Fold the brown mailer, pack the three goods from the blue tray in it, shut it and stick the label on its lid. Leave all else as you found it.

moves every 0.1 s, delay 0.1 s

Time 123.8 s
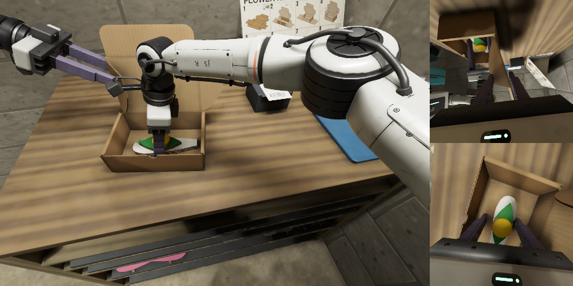C550 R456610337479598496479500598080e534531305 L439565359590545500497506600044e388540284 E497550

hold
L500501501
L500501501499500500490
L499501501499500500490
L499501501500499500490
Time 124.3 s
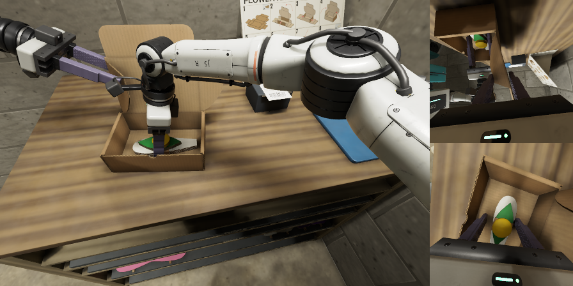C550 R455610337479598496479500598080e534531305 L441565358590543499498507600044e389541285 E497550

hold
L499502501500500500490
R496510498 L499502501500500500490
L499502501500500500490
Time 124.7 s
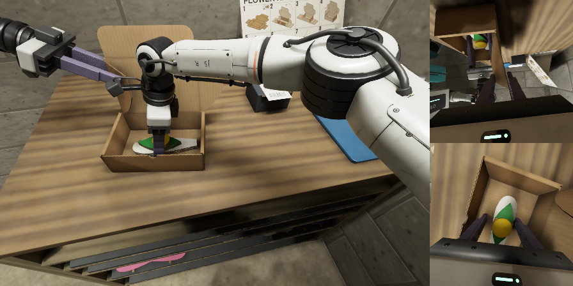C550 R455610337479598496479500598080e534532305 L441565358590543499498507600035e388541284 E497550

L499502502500500500490
L499502502500500500490
L499501501500499500490
hold
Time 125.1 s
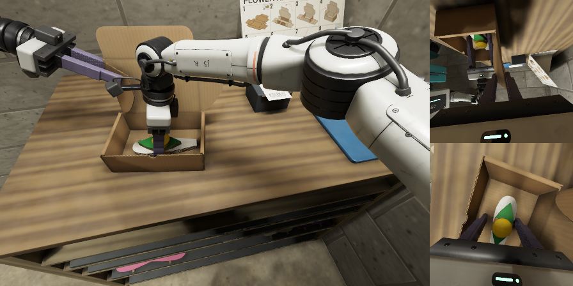C550 R455610337479598496479500598080e534532305 L440565358590543499498506600025e389541285 E497550

hold
R497510498 L499502502500500499492
L499502502500500499492
L499502501499500500492
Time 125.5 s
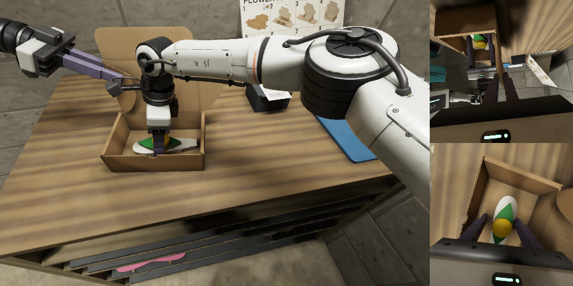C550 R455610337479598496479500598080e534532305 L440565358591542500497506600016e388541284 E497550

L499501501
hold
hold
hold
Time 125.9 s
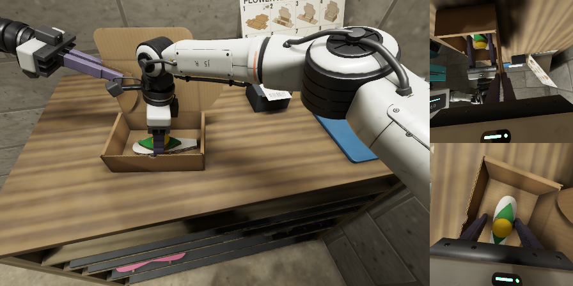C550 R455610337479598496479500598080e534531305 L440565358591542499498507600008e389541285 E497550

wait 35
L499502502
hold
hold
R497488498 L499502502
R498468498501500502481
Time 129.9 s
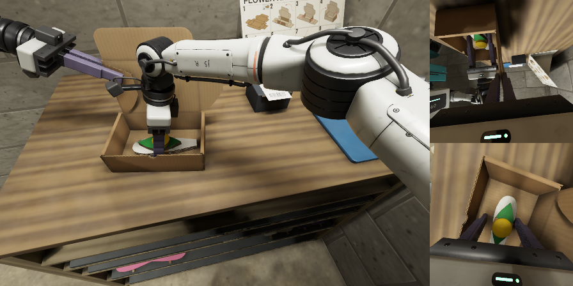C550 R455610337479598495479500598080e534532305 L440565358591542499498507600008e389541285 E497550

R504457499504503505500
R510459497506506507460
R516464496508507509460
R519468495509506510463
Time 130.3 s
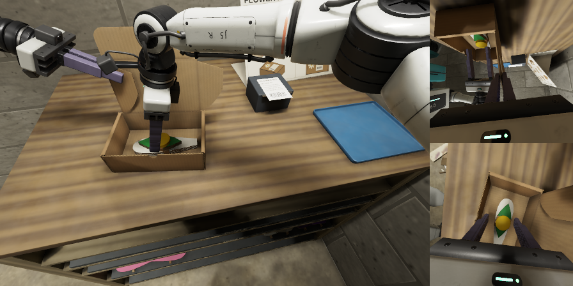C550 R457594336473596502483493598062e544521305 L440565358591542499498507600008e389541285 E497550

R526474498508503510500 L500502500501500501500
R533480501506500509477e554489492
R540486503505496508500e557497489 L500502500501500500500
R544490506506493508470 L500502499
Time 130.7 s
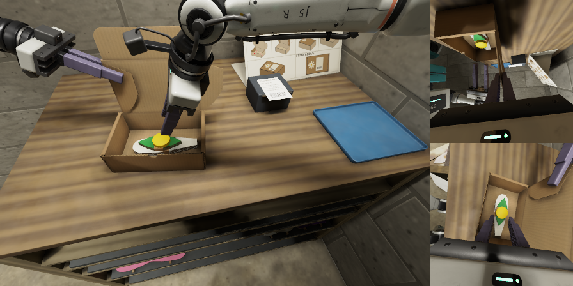C550 R469581335459590516491478597040e568512303 L440565358591542499498506600008e389541284 E497550

R545491507506492508500 L500502499502499501500
R545491507505492507496 L500502499
R545491507505493507500 L500502499501500501500
R544491509505493507495 L500502499502500501500
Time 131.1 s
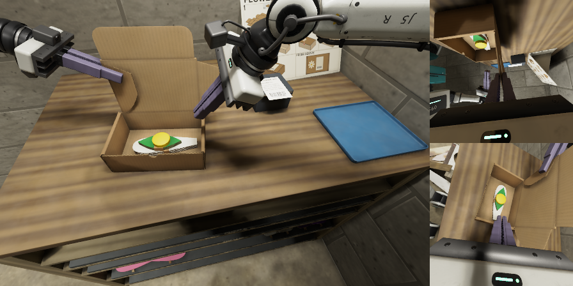C550 R489576338446582519484467593003e594517296 L440565358591542501498504600008e387541283 E497550

R537492517505493507500 L500502498
R527492526504494508500 L500502497503500500500e492500492
R516493537504495508500 L500502496504500500500e489498490
R508494544504496508500 L500502496505500501500e489501488
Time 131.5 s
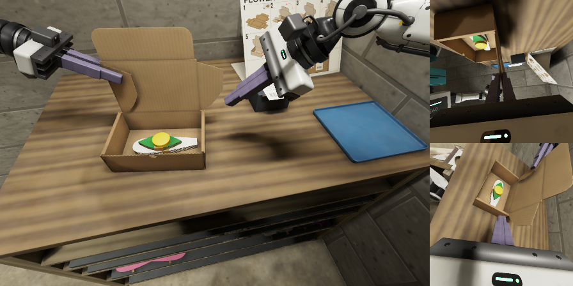C550 R505572346435573519479458588000e609525287 L441565357591542502498501600008e385542281 E497550

R501495544503496507500 L500502496505500501500
R495495538503497506500 L500503496504500501500
R481497522503499504500 L499503497503500501500
R470499506502500502500e483498512 L499503498
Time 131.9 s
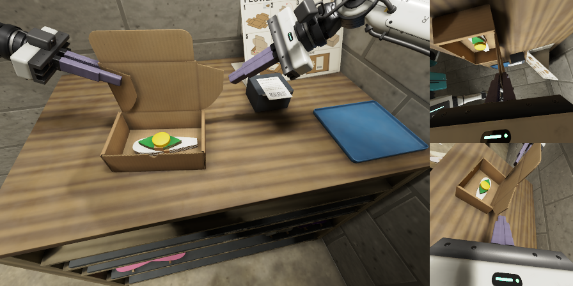C550 R506569364426564518479452585000e603532293 L441565355591542505498493600008e381542277 E497550

R471500493e490492506 L499503498501500500500
R479501483e499493500 L499503498502500500500
R492502474 L499503498502499501500
R500502467 L499503499502499501500
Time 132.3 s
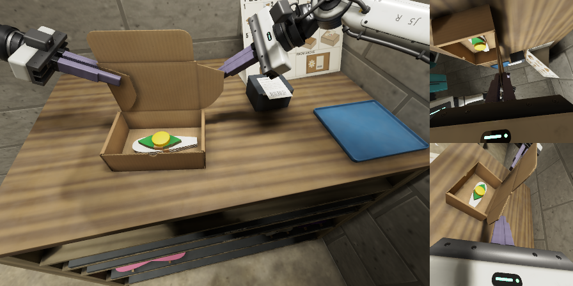C550 R495568362425563519480450584000e598529296 L441564354591541506498490600008e379542275 E497550

R495504466 L499503498503499501500
R486506468 L499503499504499501495
R476508472 L499504498507498501495
R473510478 L499505495510497501495e484501478
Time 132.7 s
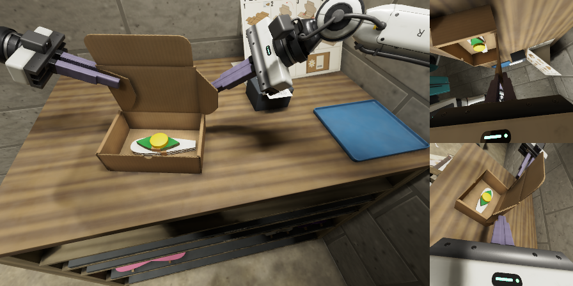C550 R492569348424562521481449584000e604527291 L441564352591541506500486599010e377543273 E497550

R481510484 L499506491514497501500e481502473
R491511486 L500508489516497500500e480504468
R498512489 L501509487517497500500e481506467
R499513491 L501510487517498500500
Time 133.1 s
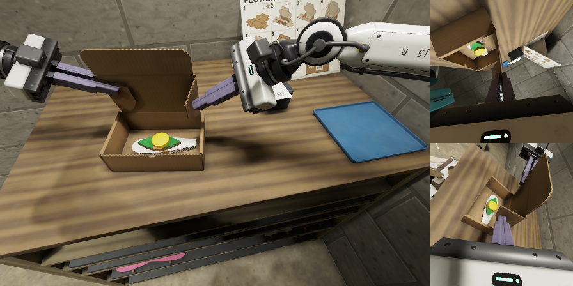C550 R485574341425563520480450584000e602526293 L441567348591540515499466594008e371545263 E497550

R499513492 L500511487517499500500
R500513492 L500511488515499501500
R500508496 L500508492509499501500
hold
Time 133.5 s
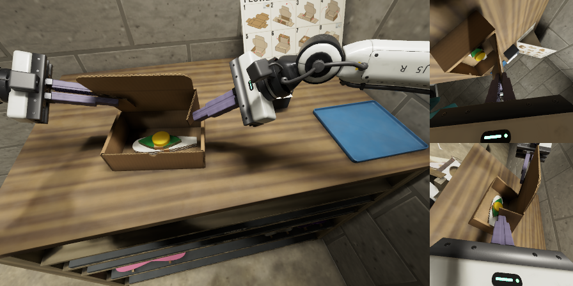C550 R485579337424563519480450584000e603528292 L441570342590535526498443582008e365547251 E497550

hold
hold
R517491498502501496500 L500506496505500500500
R531480495503501492500 L500510492510500500500
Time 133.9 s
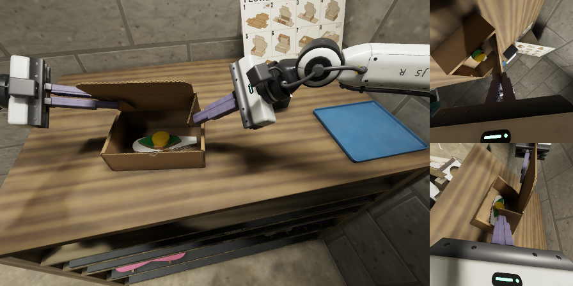C550 R485580336425563519480450584000e603528292 L441570341590534528498440580007e364547249 E497550

R523469489503501494500 L500511491511500501500
R507465484501501497500 L499511493511500501500
R497461481 L499511493510500501500
R491461480500500499500e497477496 L499510494509500501500
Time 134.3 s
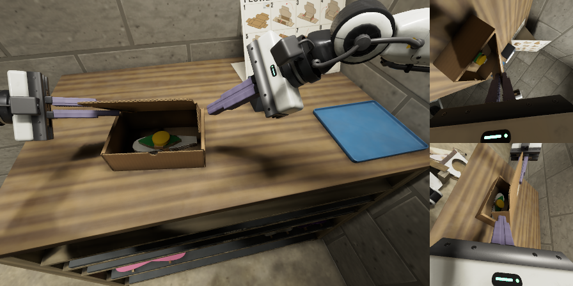C550 R494568332430568523477448583000e610520285 L441574338590529533498427568007e362548243 E497550

R479473484e486477505 L499508496506500501500
R466487490e475481515 L499506497503500500500
R457498495e466485521 L499504499501500500500
R453503496e461487522 L499503499
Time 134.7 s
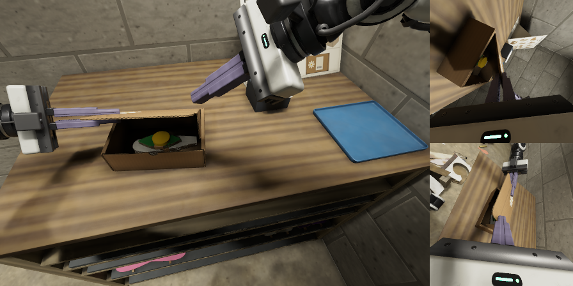C550 R485556325431569523477449583000e604511287 L441576336590525536499420559008e362548239 E497550

R452504497e458487520
R452504497e456489517 L499503500500500500500
R452504497e455491514
R455506497e457495512 L499503500
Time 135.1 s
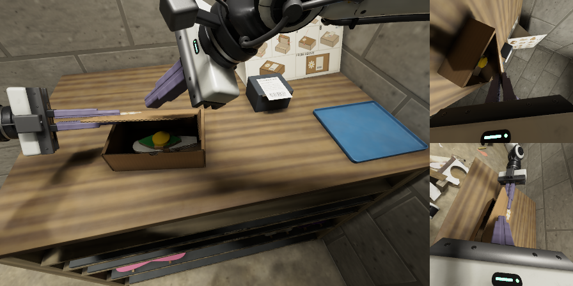C550 R464557323431569523476449583000e585505296 L441577335590525537499419558008e362548239 E497550

R468512493e469498508
R482518489e481500504
R492523489e490503503
R497529491e495509505
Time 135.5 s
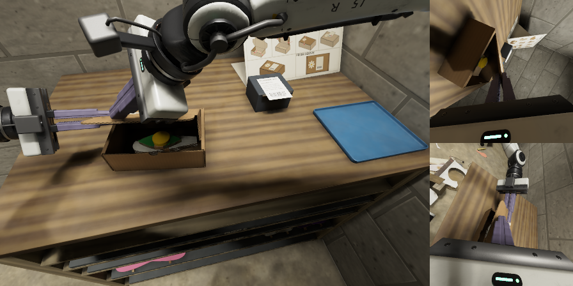C550 R450562319431569523477449583000e570504300 L441577335590525536499418558008e362548239 E497550

R499533499e496514507
R500534507e496517507
R500531515 L501498500499499499500
R500528518 L501500499501499499500
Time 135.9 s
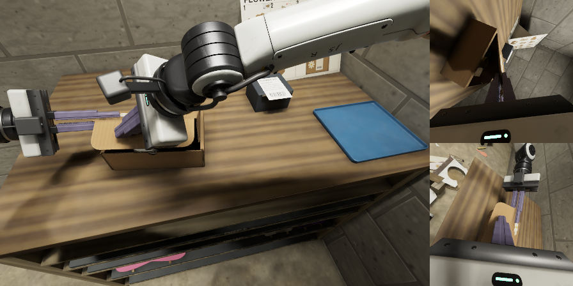C550 R449574319430568523477448582000e568508302 L441578335589526537500418557008e362549239 E497550

R501525514 L501505495505500499500
R502522504 L502509492510501499500
R502520498499501499500 L502511492513501499500e501511491
R502517496498503499500 L502512492513502499500e502516490
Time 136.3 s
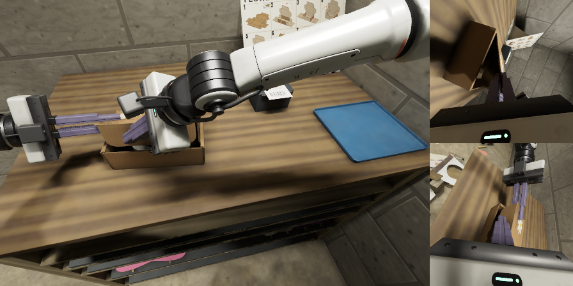C550 R448582322430568523477448582000e567514304 L441580335588522541500412548008e361549236 E497550

R502512497495506501500 L501509493508502499500e502513493
R502506499491510502500 L501505495503502499500e501507496
R502503500489512503500 Le501505499
R502503500488512503500 L501502497
